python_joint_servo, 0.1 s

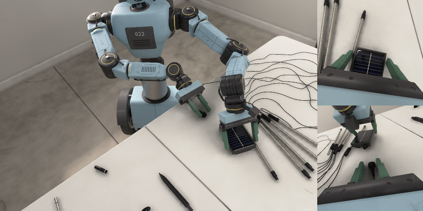R joints 80 -19 -89 67 -157 51 68, 507 309 23, 70 58 -43, 63 -77 -1, 35. L joints 76 42 -53 63 -129 83 33, 653 437 30, 47 18 -86, 37 -93 1, 97. Torso joints 8. Camera 1159 295 767, -67 -17 -73, -12 99 -12
right.servo_j([1.391, -0.335, -1.546, 1.162, -2.745, 0.897, 1.181])
right.gripper.move(0.035)
left.servo_j([1.335, 0.739, -0.932, 1.093, -2.253, 1.457, 0.583])
left.gripper.move(0.097)
torso.move(0.008)

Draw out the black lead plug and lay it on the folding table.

right.gripper.move(0.039)
left.servo_j([1.334, 0.739, -0.931, 1.094, -2.253, 1.456, 0.584])
left.gripper.move(0.098)
